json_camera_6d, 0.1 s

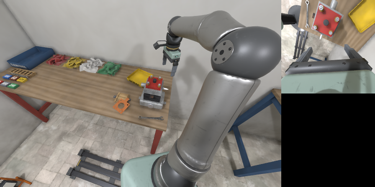R 165 -151 657, 2 67 74, -25 -71 65, 110. Head -10 48. Camera 679, 0 -66 -75
{"arm": {"position": [0.165, -0.151, 0.657], "rotation": [-0.968, 0.202, -0.151, -0.252, -0.714, 0.653], "gripper": 0.110}, "head": [-0.171, 0.844]}

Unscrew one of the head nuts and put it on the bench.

{"arm": {"position": [0.147, -0.151, 0.666], "rotation": [-0.980, 0.154, -0.129, -0.201, -0.732, 0.652], "gripper": 0.110}, "head": [-0.173, 0.844]}
